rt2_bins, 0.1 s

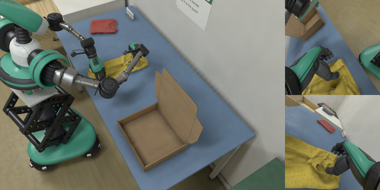R 598 -264 89, 7 25 -97, 50 83 25, 60, tips 15 9 124, 21 84 125, 4 84 125, -13 85 121, -28 87 109. L 309 -216 76, 4 16 -99, 26 95 17, 60, tips 15 -10 124, 21 -84 125, 4 -84 125, -13 -85 122, -27 -87 109. Base. Camera -246 -1097 1194, 46 40 -80, 67 -74 1

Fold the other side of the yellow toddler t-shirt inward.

0 127 127 128 132 127 127 95 128 128 128 128 128 128 128 128 128 128 128 128 128 128 128 128 127 128 133 127 128 97 128 128 128 128 128 128 128 128 128 128 128 128 128 128 128 128 128 128
